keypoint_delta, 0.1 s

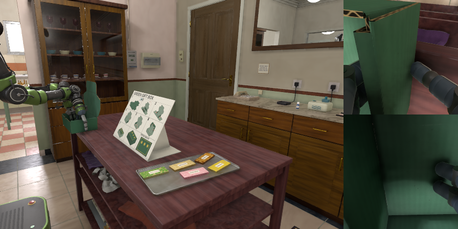R -568 409 1316, 10 99 4, -63 3 78, 75, tips 0 -46 146, 12 47 147, -12 45 147. L -707 404 1470, 32 93 -21, -51 35 79, 12, tips 0 19 144, 12 -11 145, -12 -9 145. Base. Camera 431, 0 24 97, 100 -1 0

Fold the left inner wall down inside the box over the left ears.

R497509502508497492503502499t500500500i500507501m500500500 L509501490482506520489509512t500501500i500497501m500501500 B500500500
